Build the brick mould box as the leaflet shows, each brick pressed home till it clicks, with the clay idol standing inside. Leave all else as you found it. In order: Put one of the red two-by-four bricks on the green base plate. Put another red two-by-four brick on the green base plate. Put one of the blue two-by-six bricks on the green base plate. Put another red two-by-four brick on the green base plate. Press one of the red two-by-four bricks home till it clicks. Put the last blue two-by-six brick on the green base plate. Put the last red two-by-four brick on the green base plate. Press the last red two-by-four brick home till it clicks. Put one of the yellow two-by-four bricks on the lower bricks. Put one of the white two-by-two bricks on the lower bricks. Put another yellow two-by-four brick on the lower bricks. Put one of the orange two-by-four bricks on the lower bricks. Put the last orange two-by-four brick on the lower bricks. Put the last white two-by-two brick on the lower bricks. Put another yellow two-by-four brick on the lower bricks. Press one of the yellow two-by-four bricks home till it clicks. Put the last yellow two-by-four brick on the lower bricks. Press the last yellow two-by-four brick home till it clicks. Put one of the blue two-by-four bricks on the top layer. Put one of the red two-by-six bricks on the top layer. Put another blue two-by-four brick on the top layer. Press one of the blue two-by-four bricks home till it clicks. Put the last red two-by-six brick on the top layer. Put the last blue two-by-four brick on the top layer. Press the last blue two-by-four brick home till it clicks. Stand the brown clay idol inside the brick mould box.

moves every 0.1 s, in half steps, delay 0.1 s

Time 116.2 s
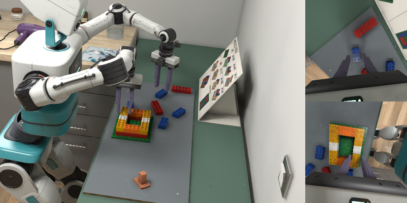C529 R492735644500600500400500508038e483651571 L534738709500600500583500444048e474666754

R475514518
R494520503
R501524498
R501530498
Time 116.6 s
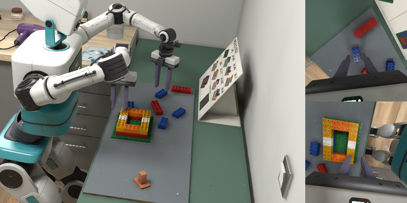C529 R487735648501600500400501508038e483651575 L534738709500600500583500444048e474666754

R499530497
hold
hold
R499506497 L502526501
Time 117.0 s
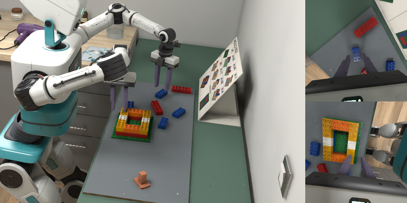C529 R487736648502600500400502508038e483651575 L534738709500600500583500444048e474666754

R499490497 L503548499500500500495
R501486498 L502542501
R500490500 L498522499500500500500
hold
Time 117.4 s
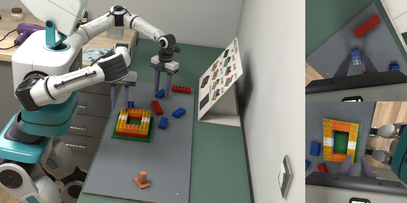C529 R487735648501600500400501508038e483650574 L534746709500600500583500444048e475668754

hold
L502500501
L500500500500500500460
L500500500500500500460
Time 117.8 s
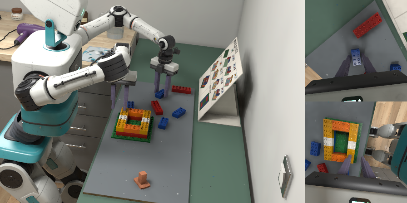C529 R487734648500600500400500508038e483650574 L534747709500600500583500445043e475669754

L500500500500500500490
L500500500500500500490
L500500500500500500490
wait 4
R511492483500502500510 L498478495500502500500
R524486463 L495456484500508500500
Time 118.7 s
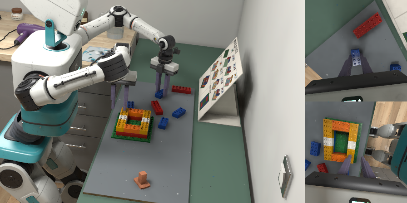C529 R487734647500600500400500508038e483650574 L534746709500600500583500444030e475669754

R535486441500504500500 L488448462500518500500
R545492426500506500500e489500434 L479452444500528500500
R551496418500506500500e487504430 L478462434500534500500
R552498417500506500500e486510432 L477472432500536500500
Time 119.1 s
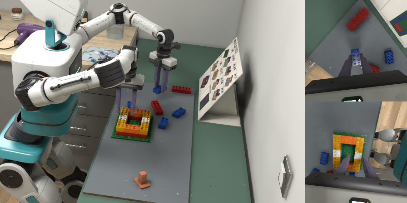C529 R496732634500600500401500512048e482650563 L531735699501600500573500432030e476665752

R552502417500506500500e484514435 L477480432499536502500
R554502417498506499500 L476482434499534502500
R552502417498506499500 L476486434500534500500
R552504417500506500500 L477488432500534500500e521482464
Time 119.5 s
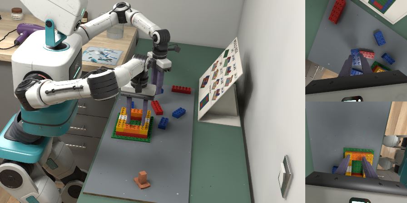C529 R507732615500600500401500516048e478653548 L525731684500600500552500414030e480661746

R552506417498506499500 L475492431499536502500e521480459
R552508417498506499500 L477494432500536500500e523488460
R553508419500506500500 L476496434498534499500e523494460
R553510419498506499500 L476498434499534502500
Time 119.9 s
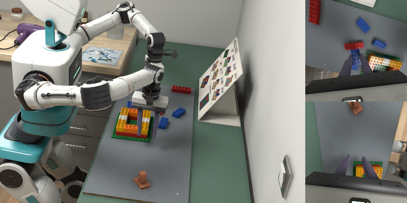C529 R519733597500600501402500521048e474657537 L520729669500600501526501404030e485658737

R549514422498504499500 L477500432499534502500
R542516432500504500500 L477504432498534499500
R531520449498504499500 L478510442498530499500
R521520468 L484514453500524500500
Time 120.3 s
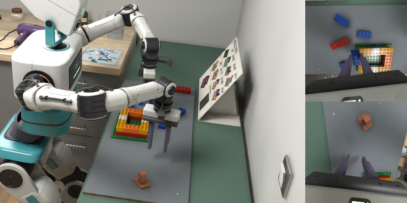C529 R529736580500600501403499524048e472662532 L515730654500600500501500400030e490657726

R512512486 L492516476500514500500
R505502496 L497514492
L500508500
L502504501
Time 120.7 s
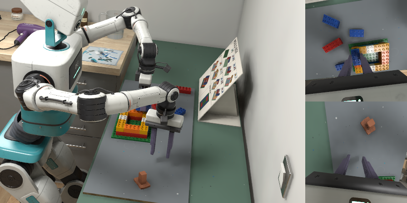C529 R531738577500600500403500525048e472664531 L513733649500600500492500400030e493658721

R500500500
L500502500
hold
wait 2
L499506502499500502500
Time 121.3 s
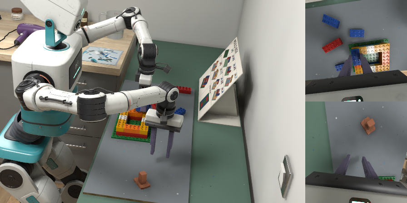C529 R531738577500600500403500525048e472663531 L513733650500600500492500400030e493658721

L499512502
L499510502
hold
L500504500
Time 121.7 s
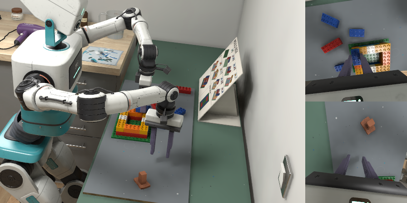C529 R531738577500600500403500525048e472663531 L513735650500600500492500400030e493659722

L501504498
L503504499
hold
L501502503
hold
